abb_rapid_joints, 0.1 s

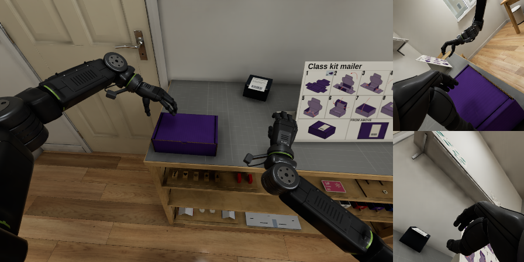R joints 22 42 -46 122 130 66 -91, 562 -198 148, 89 -10 -45, 43 -19 88, 26, tips 13 20 105, 18 59 106, 3 59 106, -11 59 102, -24 61 92. L joints 86 41 -88 61 136 -76 -81, 585 183 135, -1 -21 -98, 7 98 -21, 81, tips 13 10 103, 18 -89 104, 3 -90 105, -10 -90 102, -23 -87 86. Torso joints 679. Base. Head 6 46. Camera 134 8 530, 69 7 -72, 11 -99 0
T_ROB_R: MoveAbsJ [21.7,42.0,-45.8,121.9,130.0,65.5,-91.2], vmax, fine, tool0;
T_ROB_R: g_MoveTo 26.1;
T_ROB_R: Set_thumb [12.9,20.1,104.6];
T_ROB_R: Set_index [18.0,59.1,105.6];
T_ROB_R: Set_middle [3.5,58.7,105.8];
T_ROB_R: Set_ring [-10.8,59.5,102.2];
T_ROB_R: Set_little [-23.5,60.8,92.1];
T_ROB_L: MoveAbsJ [85.9,40.7,-88.5,61.1,136.3,-75.8,-81.0], vmax, fine, tool0;
T_ROB_L: g_MoveTo 80.6;
T_ROB_L: Set_thumb [12.6,10.4,102.9];
T_ROB_L: Set_index [17.9,-88.8,104.3];
T_ROB_L: Set_middle [3.3,-90.0,105.3];
T_ROB_L: Set_ring [-10.3,-90.2,102.2];
T_ROB_L: Set_little [-22.9,-87.0,86.2];
Set_torso [679.2];
Set_base [0.0,0.0,0.0];
Set_head [6.0,46.0];

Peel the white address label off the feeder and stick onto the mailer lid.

T_ROB_R: MoveAbsJ [22.3,41.4,-46.0,120.8,130.2,65.2,-91.2], vmax, fine, tool0;
T_ROB_R: g_MoveTo 26.0;
T_ROB_R: Set_thumb [12.9,19.9,104.6];
T_ROB_R: Set_index [17.9,58.6,105.9];
T_ROB_R: Set_middle [3.5,58.6,105.8];
T_ROB_R: Set_ring [-10.8,59.4,102.2];
T_ROB_R: Set_little [-23.5,60.7,92.1];
T_ROB_L: MoveAbsJ [85.6,39.6,-88.4,58.8,136.5,-76.7,-82.0], vmax, fine, tool0;
T_ROB_L: Set_thumb [12.7,10.5,102.8];
T_ROB_L: Set_index [17.8,-88.9,104.7];
T_ROB_L: Set_middle [3.3,-90.6,104.7];
T_ROB_L: Set_little [-23.1,-88.4,86.1];
Set_base [14.8,7.6,0.9];
